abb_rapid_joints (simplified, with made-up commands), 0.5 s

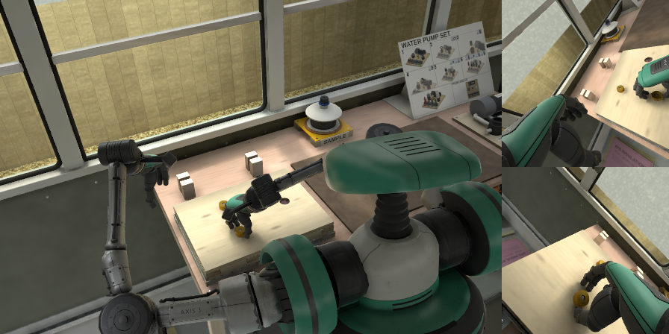R joints 108 -4 -92 96 60 -83 85, 422 204 68, 0 0 -100, 95 31 0, 38, tips 14 20 124, 24 75 125, 6 71 125, -10 41 62, -21 39 56. L joints 63 82 -17 102 99 -89 -9, 470 391 229, 0 0 -100, -87 49 0, 70, tips 15 -4 124, 21 -89 126, 4 -90 125, -13 -90 122, -28 -92 108. Torso joints 189. Base. Camera -434 434 950, 76 -24 -60, -34 -94 -6
T_ROB_R: MoveAbsJ [108.1,-4.0,-91.6,95.8,59.7,-82.7,84.6], v10, fine, tool0;
T_ROB_R: g_MoveTo 37.9;
T_ROB_R: Set_thumb [13.7,19.9,123.9];
T_ROB_R: Set_index [23.5,74.8,124.9];
T_ROB_R: Set_middle [5.8,70.9,124.8];
T_ROB_R: Set_ring [-10.2,40.6,62.2];
T_ROB_R: Set_little [-21.3,39.0,55.8];
T_ROB_L: MoveAbsJ [62.7,81.5,-16.5,102.2,99.0,-88.9,-9.1], v10, fine, tool0;
T_ROB_L: g_MoveTo 70.3;
T_ROB_L: Set_thumb [14.8,-4.2,124.2];
T_ROB_L: Set_index [20.9,-89.5,125.6];
T_ROB_L: Set_middle [4.4,-89.5,125.4];
T_ROB_L: Set_ring [-12.6,-90.0,121.9];
T_ROB_L: Set_little [-27.6,-91.6,108.4];
Set_torso [188.6];
Set_base [0.0,0.0,0.0];

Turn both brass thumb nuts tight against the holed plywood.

T_ROB_R: MoveAbsJ [103.7,6.1,-88.6,96.6,72.7,-59.6,34.3], v100, fine, tool0;
T_ROB_R: g_MoveTo 10.6;
T_ROB_R: Set_thumb [17.0,42.5,118.9];
T_ROB_R: Set_index [23.1,64.7,123.8];
T_ROB_R: Set_middle [5.5,61.9,121.8];
T_ROB_R: Set_ring [-10.2,40.9,62.1];
T_ROB_R: Set_little [-20.6,39.9,56.5];
T_ROB_L: MoveAbsJ [63.2,81.2,-16.5,101.9,98.8,-89.3,-9.2], v10, fine, tool0;
T_ROB_L: g_MoveTo 70.5;
T_ROB_L: Set_thumb [15.0,-3.6,124.2];
T_ROB_L: Set_index [21.0,-89.3,125.7];
T_ROB_L: Set_middle [4.0,-89.7,125.6];
T_ROB_L: Set_ring [-12.6,-90.4,121.9];
T_ROB_L: Set_little [-27.7,-91.6,108.5];
Set_torso [187.1];
